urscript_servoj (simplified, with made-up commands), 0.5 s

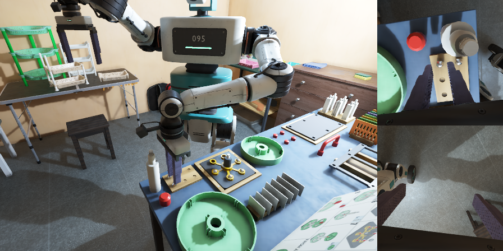R joints 113 -5 67 122 57 98 57, 183 -487 341, 0 0 -100, 0 -100 0, 128. L joints 78 6 -93 73 -100 83 22, 481 -16 53, -1 0 -100, -73 -69 0, 28. Torso joints 394. Base. Camera 927 127 517, -85 -18 -50, -21 98 0
right: servoj([1.9787, -0.0935, 1.1614, 2.1218, 0.9891, 1.7031, 0.9864])
right: rq_move(0)
left: servoj([1.3657, 0.1013, -1.6274, 1.2744, -1.7400, 1.4410, 0.3760])
left: rq_move(199)
set_torso([0.394])
set_base([0.000, 0.000, 0.0000])

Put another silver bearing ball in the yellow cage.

left: servoj([1.3419, 0.0985, -1.6415, 1.2585, -1.7606, 1.4127, 0.3694])
set_base([0.000, 0.000, -0.0002])
